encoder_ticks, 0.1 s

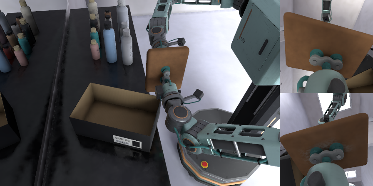R joints 80 35 88 110 -2 -16 -10, 492 129 1090, 0 100 -4, 1 4 100, 40. L joints 112 46 35 108 -42 -34 3, 507 154 1086, 0 -100 4, 1 -4 -100, 0. Torso joints 672. Camera 675 704 1610, -10 -67 -74, -99 14 0
2957,2449,3046,3295,2022,1870,1930,40,3327,2575,2449,3281,1566,1656,2085,0,672

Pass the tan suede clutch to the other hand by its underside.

2941,2545,3045,3330,1997,1806,1918,40,3334,2517,2463,3299,1592,1723,2078,0,672
